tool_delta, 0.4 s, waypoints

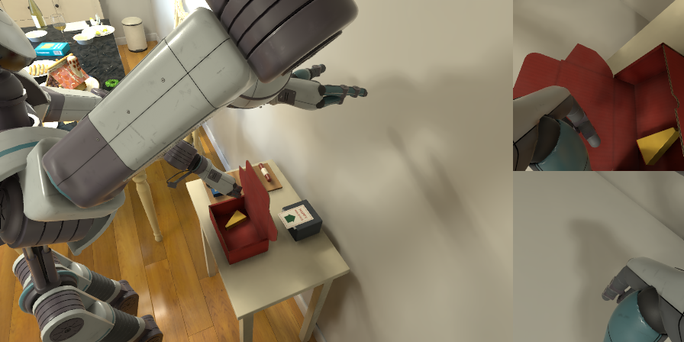R 207 358 695, 85 3 53, 53 0 -85, 83, tips 21 -14 152, 22 125 154, 8 55 93. L -74 860 794, 26 85 45, -87 0 49, 24, tips 21 -27 153, 22 -89 155, 9 -54 92. Camera 1015, 2 69 73, 100 -3 0

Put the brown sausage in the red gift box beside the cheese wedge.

R500500500500500500499t500500500i500504498m500500500 L400550473482504468499t500500500i500500500m500500500
